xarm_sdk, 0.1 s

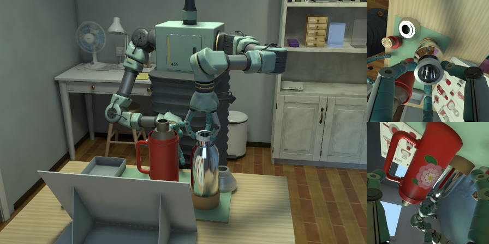R 426 62 141, 93 36 0, -36 93 -1, 142, tips 0 -94 139, 81 47 139, -81 47 139. L 569 242 268, 0 0 -100, 49 87 0, 54, tips 0 38 146, 29 -16 146, -29 -16 146. Base. Camera 1710 600 778, -87 -33 -36, -35 94 -1
right.set_servo_cartesian([426.3, 62.4, 140.8, -107.9, 89.7, -86.6])
right.set_gripper_position(850)
right.move_thumb(0.0, -93.8, 139.4)
right.move_index(81.3, 46.8, 139.2)
right.move_middle(-81.0, 47.2, 139.5)
left.set_servo_cartesian([569.3, 242.3, 267.9, -179.8, -0.1, 150.5])
left.set_gripper_position(320)
left.move_thumb(0.0, 38.2, 145.9)
left.move_index(29.1, -16.4, 146.0)
left.move_middle(-28.6, -16.0, 145.9)
base.move(0.0, 0.0, 0.0)

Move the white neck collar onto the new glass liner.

right.set_servo_cartesian([426.4, 62.4, 140.8, -106.0, 89.7, -84.7])
right.move_thumb(0.0, -93.6, 138.9)
right.move_index(81.4, 46.7, 139.1)
right.move_middle(-80.7, 47.9, 139.1)
left.set_servo_cartesian([568.9, 242.1, 249.3, -179.8, 0.0, 150.5])
left.set_gripper_position(231)
left.move_thumb(0.0, 27.6, 143.4)
left.move_index(11.4, -8.6, 140.0)
left.move_middle(-11.1, -8.6, 139.9)
base.move(0.0, 0.1, 0.0)
